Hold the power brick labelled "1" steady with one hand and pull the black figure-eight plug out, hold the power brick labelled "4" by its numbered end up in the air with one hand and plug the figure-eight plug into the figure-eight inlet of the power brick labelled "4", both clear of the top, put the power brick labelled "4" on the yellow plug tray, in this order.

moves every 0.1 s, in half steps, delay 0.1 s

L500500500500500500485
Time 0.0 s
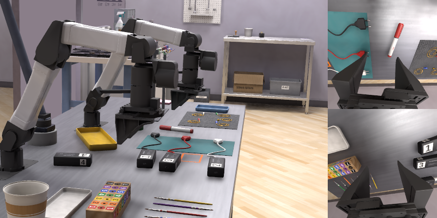C511 R478593608500600500526500596075 L518596751501600500526500597075

R504500504500492498500 L497500492500506498500
R507502511499482494500 L494502477498514496500
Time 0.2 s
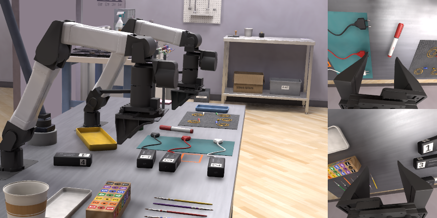C511 R479593608501600500525500597075 L518596751501600500527500596060

R512506519497466490500 L487502456495528489500
R519508530498448486500 L477504433494542485500
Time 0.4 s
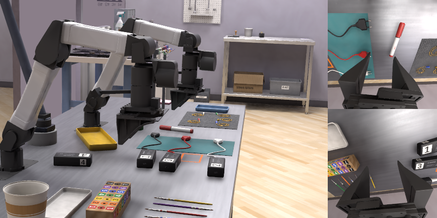C511 R479593609502600500520500598075 L517596749502600499531500595060

R524510537500438482500 L471506414492554481500
R526510541502434480500 L472506408490558481500
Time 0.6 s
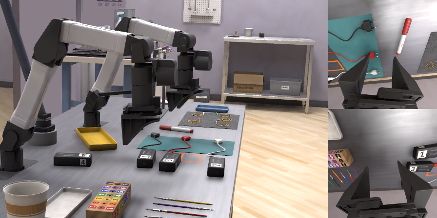C511 R481594612507600500502500600075 L515597742507600496545501589060

R525510543504432480500 L472506404488558483500
R525510543504432480500 L470506402486558484485
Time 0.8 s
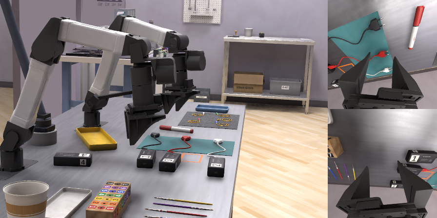C511 R484595617515599505475499597075 L512597731513599489565500576060

R525508545506432481500 L468506404483558486500
R523506545510432481500 L466504404481560486500
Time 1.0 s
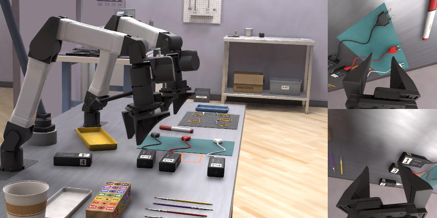C511 R486596620518598509459500591075 L510598724515598483575500567045

R523506545512432483500 L466502404481560488500
R525508545514434485500 L466502404481558490500
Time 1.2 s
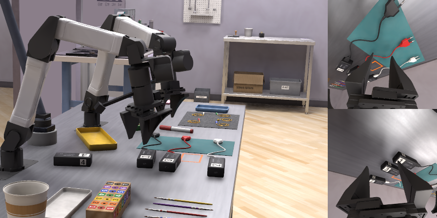C511 R488596624521596516440499580075 L507598715515596475586500551045

R523508545514434485500 L468502404481558492500
R521508545515432488500 L468506404479558494500
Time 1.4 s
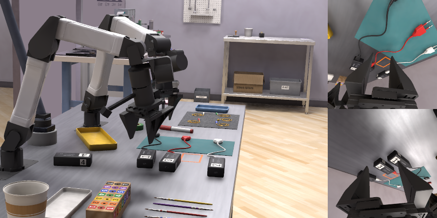C511 R490597629520594527421499561075 L503598703511593464596500530045

R521508545517432490500 L470510406480556496500
R523508545519432492500 L470516408482552498500
